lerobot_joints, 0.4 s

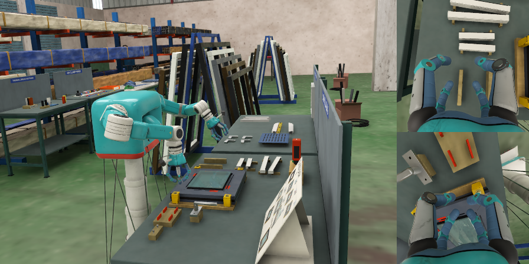R joints 63 81 -75 133 78 -73 -41, 340 -316 135, 7 0 -100, -30 95 -2, 32, tips 0 -27 121, 19 0 120, 0 19 120, -18 0 119. L joints 22 67 -23 132 -135 81 9, 441 339 177, 58 -1 -81, 57 -70 42, 60, tips 0 37 123, 37 0 123, 0 -36 123, -37 0 123. Torso joints 536. Base. Camera 772 -1847 712, -21 95 -22, 98 20 -5
{"right_j1.pos": 62.6, "right_j2.pos": 81.4, "right_j3.pos": -75.0, "right_j4.pos": 132.6, "right_j5.pos": 77.5, "right_j6.pos": -73.2, "right_j7.pos": -40.6, "right_grip.pos": 25, "right_thumb_x.pos": 0.0, "right_thumb_y.pos": -26.8, "right_thumb_z.pos": 121.1, "right_index_x.pos": 18.6, "right_index_y.pos": 0.0, "right_index_z.pos": 119.6, "right_middle_x.pos": 0.0, "right_middle_y.pos": 18.8, "right_middle_z.pos": 119.6, "right_ring_x.pos": -18.4, "right_ring_y.pos": 0.0, "right_ring_z.pos": 119.2, "left_j1.pos": 21.8, "left_j2.pos": 66.7, "left_j3.pos": -23.0, "left_j4.pos": 131.9, "left_j5.pos": -134.9, "left_j6.pos": 81.1, "left_j7.pos": 9.2, "left_grip.pos": 47, "left_thumb_x.pos": 0.0, "left_thumb_y.pos": 36.8, "left_thumb_z.pos": 123.0, "left_index_x.pos": 36.6, "left_index_y.pos": 0.0, "left_index_z.pos": 123.2, "left_middle_x.pos": 0.0, "left_middle_y.pos": -36.3, "left_middle_z.pos": 123.2, "left_ring_x.pos": -36.7, "left_ring_y.pos": 0.0, "left_ring_z.pos": 123.2, "t1.pos": 536.3, "forward.pos": 0.0, "left.pos": 0.0, "turn_left.pos": 0.0}

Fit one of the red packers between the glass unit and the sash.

{"right_j1.pos": 56.2, "right_j2.pos": 90.8, "right_j3.pos": -78.1, "right_j4.pos": 132.7, "right_j5.pos": 76.8, "right_j6.pos": -66.2, "right_j7.pos": -68.1, "right_grip.pos": 37, "right_thumb_x.pos": 0.0, "right_thumb_y.pos": -29.9, "right_thumb_z.pos": 122.9, "right_index_x.pos": 29.7, "right_index_y.pos": 0.0, "right_index_z.pos": 123.0, "right_middle_x.pos": 0.0, "right_middle_y.pos": 29.9, "right_middle_z.pos": 123.0, "right_ring_x.pos": -29.6, "right_ring_y.pos": 0.0, "right_ring_z.pos": 123.0, "left_j1.pos": 21.7, "left_j2.pos": 66.7, "left_j3.pos": -23.0, "left_j4.pos": 131.9, "left_j5.pos": -134.9, "left_j6.pos": 81.1, "left_j7.pos": 9.2, "left_grip.pos": 48, "left_thumb_x.pos": 0.0, "left_thumb_y.pos": 37.2, "left_thumb_z.pos": 123.1, "left_index_x.pos": 36.8, "left_index_y.pos": 0.0, "left_index_z.pos": 123.5, "left_middle_x.pos": 0.0, "left_middle_y.pos": -36.7, "left_middle_z.pos": 123.2, "left_ring_x.pos": -37.1, "left_ring_y.pos": 0.0, "left_ring_z.pos": 123.4, "t1.pos": 536.2, "forward.pos": 0.2, "left.pos": 0.0, "turn_left.pos": 0.0}
